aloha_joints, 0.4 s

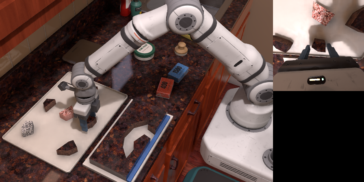R joints -32 41 93 0 46 21, 557 306 33, 0 0 -100, 19 -98 0, 60. Torso joints 556. Camera 40 919 996, 33 -62 -71, -87 -49 2
[-0.553, 0.723, 1.618, 0.000, 0.806, 0.365, 0.55, 0.556]

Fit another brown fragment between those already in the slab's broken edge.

[-0.552, 0.723, 1.617, 0.000, 0.806, 0.365, 0.20, 0.556]
